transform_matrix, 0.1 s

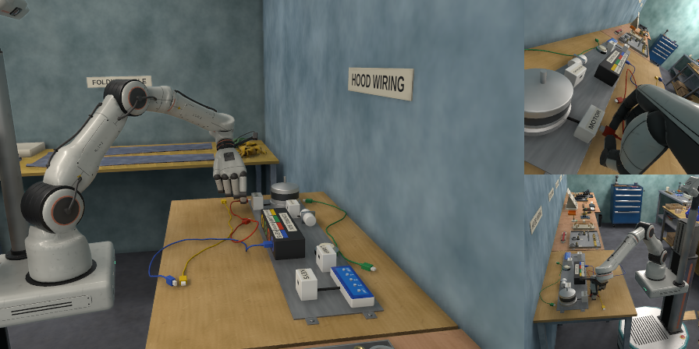R 612 229 20, 12 -5 -99, -17 -99 2, 3, tips 24 49 155, 26 81 157, 9 64 89, -14 61 80, -31 59 73. Base. Camera 251 -1172 483, 29 93 -24, 95 -30 -2
matrix: 0.979 -0.167 0.121 0.612 -0.163 -0.986 -0.045 0.229 0.127 0.025 -0.992 0.020; gripper: 0.003; thumb: 0.024 0.049 0.155; index: 0.026 0.081 0.157; middle: 0.009 0.064 0.089; ring: -0.014 0.061 0.080; little: -0.031 0.059 0.073
base: 0.000 0.000 0.000

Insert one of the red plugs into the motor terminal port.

matrix: 0.978 -0.166 0.124 0.616 -0.162 -0.986 -0.045 0.230 0.130 0.024 -0.991 0.020; gripper: 0.000; thumb: 0.027 0.067 0.146; index: 0.030 0.064 0.147; ring: -0.014 0.061 0.079; little: -0.030 0.059 0.073
